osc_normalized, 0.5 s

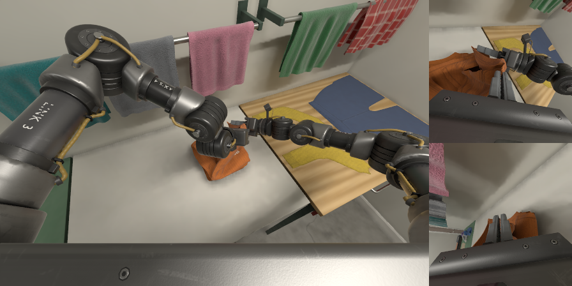R 636 -90 990, 47 81 -36, 43 -56 -70, 4. L 511 -93 1079, 67 -45 -60, -32 -89 31, 3. Base. Head 0 54. Camera 123 -1 1553, 58 0 -81, 0 -100 0

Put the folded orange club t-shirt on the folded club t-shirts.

[0.118, 0.065, -0.140, -0.066, 0.126, 0.029, 0.99, 0.195, 0.094, -0.170, -0.143, 0.135, 0.124, 1.00, 0.000, 0.000, 0.000, 0.000, 0.000]
